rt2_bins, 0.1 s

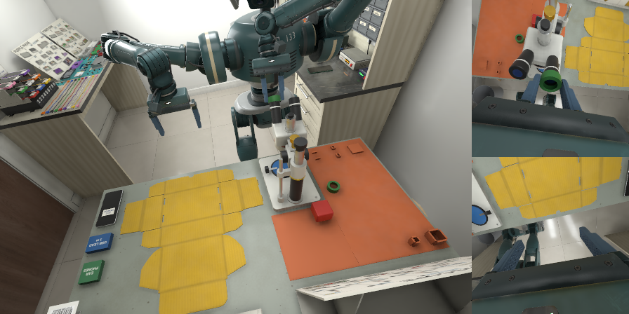R 320 -358 246, 0 0 -100, 0 -100 0, 110. L 295 -46 267, 51 -5 -86, -11 -99 0, 39. Base. Camera 897 -208 667, -69 0 -73, 15 98 -14

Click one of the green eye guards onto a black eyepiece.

0 128 128 128 128 128 128 0 130 128 126 128 128 128 255 128 128 128
